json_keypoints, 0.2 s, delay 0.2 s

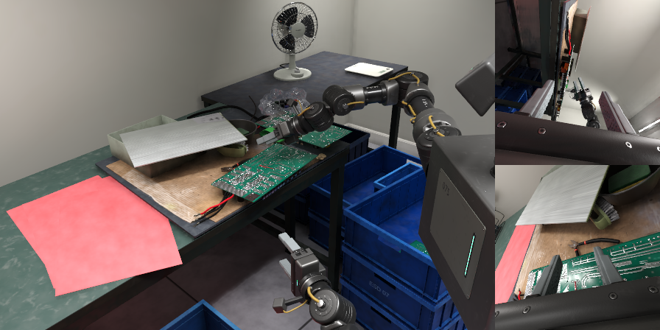R 500 -640 109, 83 -26 -49, -48 -78 -39, 50. L 464 -122 66, 42 -91 0, 0 0 100, 70. Camera 497 721 772, 4 -87 -48, -100 -2 -6
{"right": {"points": [401.0, -608.5, 168.6, 517.3, -612.8, 122.9, 483.6, -667.3, 95.6]}, "left": {"points": [413.9, -13.1, 65.3, 463.6, -122.1, 111.2, 463.9, -122.4, 20.7]}}

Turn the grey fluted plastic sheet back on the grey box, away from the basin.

{"right": {"points": [409.6, -686.2, 172.3, 531.1, -678.8, 144.4, 503.3, -723.1, 98.3]}, "left": {"points": [414.0, -13.1, 65.2, 463.7, -122.1, 111.1, 464.0, -122.5, 20.6]}}
